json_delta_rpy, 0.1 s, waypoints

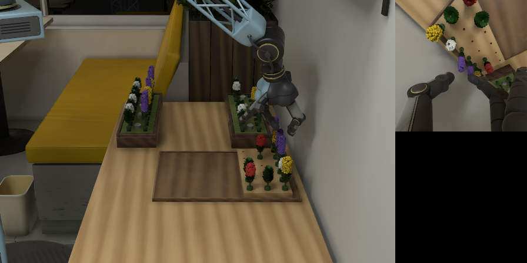R 711 -578 178, 33 12 -94, -32 95 1, 30, tips 0 -28 176, 30 122 160, 0 26 178, -30 123 159. Base. Camera -223 -1707 780, 46 80 -39, 87 -50 0

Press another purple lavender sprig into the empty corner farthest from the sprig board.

{"arm": {"position": {"x": 0.5, "y": 0.7, "z": -23.9}, "thumb": {"thumb_x": 0.0, "thumb_y": -0.2, "thumb_z": -0.2}, "index": {"index_x": 0.0, "index_y": 4.0, "index_z": -3.9}, "middle": {"middle_x": 0.0, "middle_y": 0.3, "middle_z": -0.2}, "ring": {"ring_x": 0.0, "ring_y": 2.4, "ring_z": -1.7}}}
